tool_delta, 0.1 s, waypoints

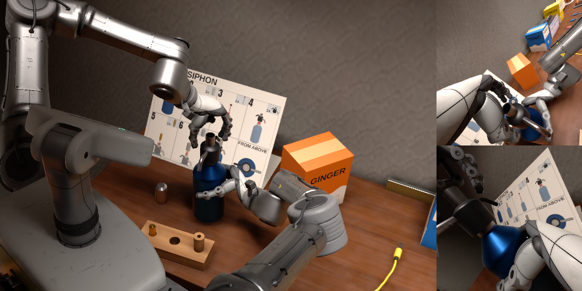R -8 1087 1150, -95 26 16, 16 -1 99, 77, tips 10 -1 133, 25 94 136, 8 91 137, -10 96 132. L 6 933 1143, -1 100 -1, -84 -1 -54, 67, tips 12 -10 134, 26 -93 136, 7 -92 136, -11 -43 68. Base. Camera 1212, 2 64 77, 100 -3 0

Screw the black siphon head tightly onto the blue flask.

R501500499499500501485t491531498i498481500m498475494r500493500 L501498498501499426501t500500500i500500500m500500500r500500503 B500500500
